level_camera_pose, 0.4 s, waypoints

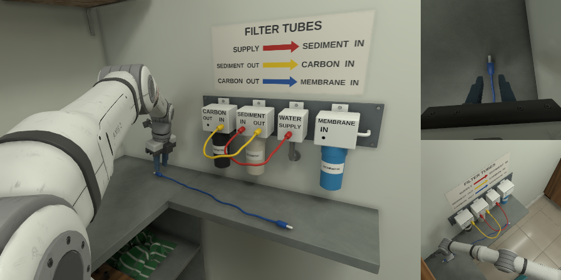R -219 429 901, -17 97 16, 60 -3 80, 29. Camera 483, -2 35 94, 100 6 0
R445607475483597516560497580029

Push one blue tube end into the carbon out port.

R442617478483597516560497580029
